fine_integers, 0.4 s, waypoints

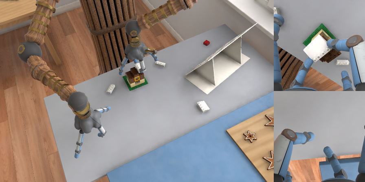R 718 -418 124, 0 0 -100, 79 61 0, 41, tips 0 -31 179, 144 0 159, 0 30 178, -146 0 158. L 437 -35 139, 1 0 -100, 100 -3 1, 57, tips 0 39 178, 116 0 177, 0 -38 178, -115 0 177. Base. Camera 1342 -357 1197, -56 18 -81, 42 90 -9
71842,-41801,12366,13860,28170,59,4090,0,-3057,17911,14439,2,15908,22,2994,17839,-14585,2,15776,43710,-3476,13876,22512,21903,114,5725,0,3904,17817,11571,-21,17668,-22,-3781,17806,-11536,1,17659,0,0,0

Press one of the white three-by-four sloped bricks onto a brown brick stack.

71849,-41801,12351,13861,28170,54,4092,0,-3054,17915,14688,2,15728,22,2947,17840,-14554,2,15804,43643,-3619,11689,22562,21873,158,4232,0,2033,17024,11561,-20,17676,-21,-1120,16579,-11633,1,17642,9,-2,-1
